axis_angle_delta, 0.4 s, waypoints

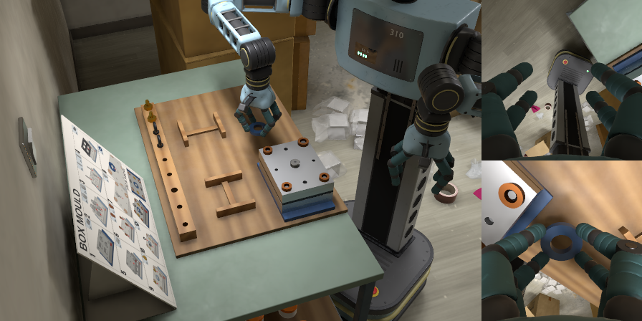R 391 -179 121, 0 -1 -100, 26 -97 1, 31, tips 18 -24 130, 19 23 131, -19 23 131, -19 -23 130. L 421 278 247, -1 0 -100, 39 -92 0, 61, tips 19 39 131, 19 -39 131, -19 -38 131, -19 38 131. Base. Camera 1219 568 1037, -52 -51 -68, -68 73 -4

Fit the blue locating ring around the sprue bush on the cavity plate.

right position: 2.1 11.2 2.1; rotation: 0.93 -0.36 0.05 0.6; gripper: 1.6; thumb: 0.0 0.3 -0.1; index: 0.0 -0.5 -0.1; middle: 0.0 -0.5 -0.1; ring: 0.0 0.4 -0.1
left position: 0.0 0.1 0.0; rotation: -0.98 0.18 0.12 0.1; gripper: 6.1; ring: 0.0 0.0 0.0
base: 0.0 0.0 0.0
